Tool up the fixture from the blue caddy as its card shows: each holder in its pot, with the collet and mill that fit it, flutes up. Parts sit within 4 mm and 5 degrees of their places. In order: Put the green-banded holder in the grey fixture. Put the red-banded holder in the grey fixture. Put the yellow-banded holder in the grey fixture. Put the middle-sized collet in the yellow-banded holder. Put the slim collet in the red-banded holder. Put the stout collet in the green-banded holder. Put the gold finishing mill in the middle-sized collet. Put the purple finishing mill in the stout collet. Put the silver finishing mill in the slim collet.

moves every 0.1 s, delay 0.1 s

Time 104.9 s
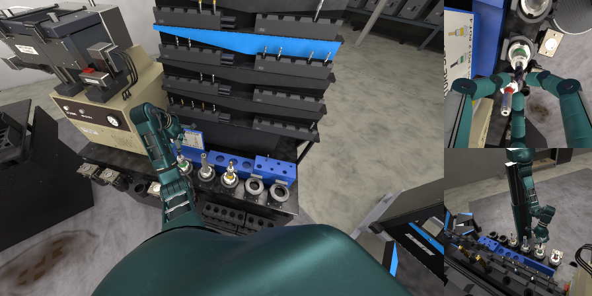C552 R449636362499600503449502414023t500480652i517510652m483510652e463622299 E465552

R553487503516504503500t500504499i495497498m505497498
R557496502518506502500t500499501i503502502m497502502
R557503501518507501500t500502500i498499500m501499500
R556508500518508500500t500498501i504502502m496502502
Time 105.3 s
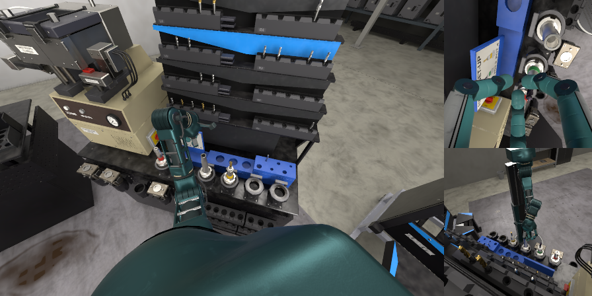C552 R469630363495597525444518419014t500483651i513507650m488507650e474630296 E465552

R555509500518508499500
R555510499518509498500t500498501
R556509499517510497500
R556508499513510496500
